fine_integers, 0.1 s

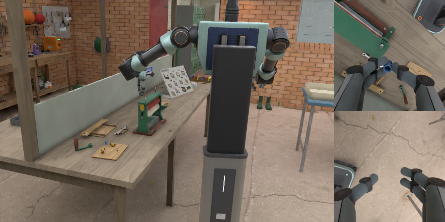R 636 -319 320, 13 -22 -97, 47 -84 26, 42, tips 0 -30 145, 12 29 146, -12 28 146. L 424 479 305, 0 0 -100, -95 -32 0, 6, tips 0 12 145, 12 -11 147, -12 -11 146. Base. Camera -1480 238 800, 95 4 -31, 5 -100 3
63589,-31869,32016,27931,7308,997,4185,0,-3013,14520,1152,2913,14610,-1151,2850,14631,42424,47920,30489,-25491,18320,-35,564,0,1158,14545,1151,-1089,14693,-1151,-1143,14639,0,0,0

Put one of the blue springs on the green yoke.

63671,-31926,31955,27937,7310,1001,4222,0,-3044,14526,1151,2948,14617,-1152,2871,14605,44830,46037,30943,-24932,19100,-23,0,0,362,14241,1151,-448,14485,-1152,-543,14339,-6,-6,-1
